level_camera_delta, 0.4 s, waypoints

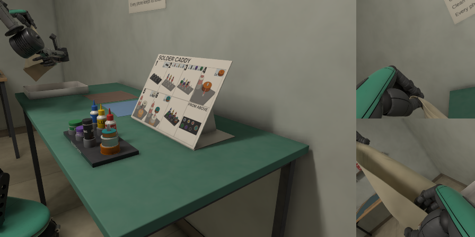R -799 121 1479, -97 24 -1, -1 -1 100, 36, tips 15 22 124, 21 72 125, 4 72 125, -13 73 122, -28 75 109. L -828 -52 1539, 44 80 41, -35 57 -74, 0, tips 15 -42 125, 22 -52 126, 4 -45 124, -12 -47 122, -27 -49 110. Base. Camera 334, 0 30 95, 100 0 0

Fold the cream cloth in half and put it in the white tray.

R500500500500500500501t500500500i500500500m500500500r500501500l500500500 L500500500t505464480i496524488m501507496r500499500l500500500 B500500500
